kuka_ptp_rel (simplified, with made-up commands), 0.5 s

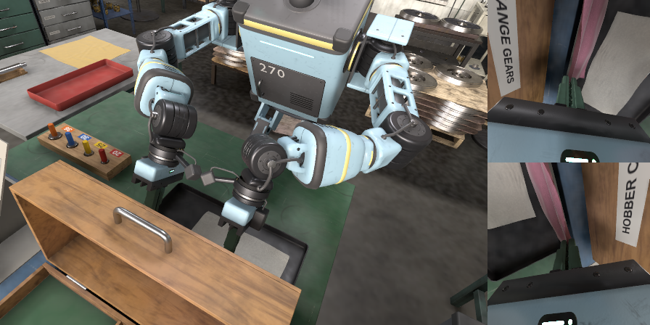R joints 114 10 -86 62 60 -72 -35, 717 -53 127, 48 1 -88, 88 1 48, 2. L joints 111 23 -82 73 58 -74 -36, 709 138 125, 48 1 -88, -87 -2 -48, 2. Torso joints 358. Base. Camera 971 252 634, -68 -28 -68, -47 87 11

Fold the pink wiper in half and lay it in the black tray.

R: PTP_REL {A1 -3.54, A2 5.53, A3 -2.99, A4 14.37, A5 -4.93, A6 -0.70, A7 10.36}
R: GRIP(3.2)
L: PTP_REL {A1 -4.15, A2 5.04, A3 -2.53, A4 12.65, A5 -4.86, A6 -0.21, A7 8.99}
L: GRIP(3.1)
